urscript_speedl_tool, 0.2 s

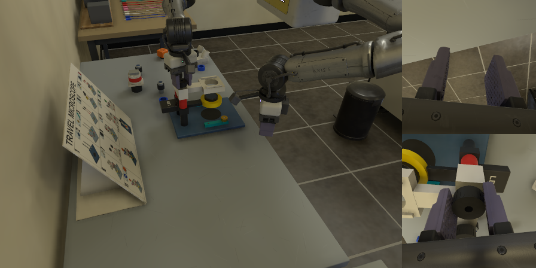R -68 499 881, 0 100 0, -86 0 -51, 33. L 187 535 683, 0 100 0, 19 0 98, 44. Base. Camera 694, 0 64 77, 100 1 0

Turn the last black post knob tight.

speedl(in_tool([-0.001, -0.001, 0.001, 0.02, -0.02, 2.10]), a=5) # right
rq_move(179) # right
speedl(in_tool([0.000, 0.000, 0.000, 0.00, 0.00, 0.00]), a=5) # left
rq_move(137) # left
set_base([0.000, 0.000, 0.00])
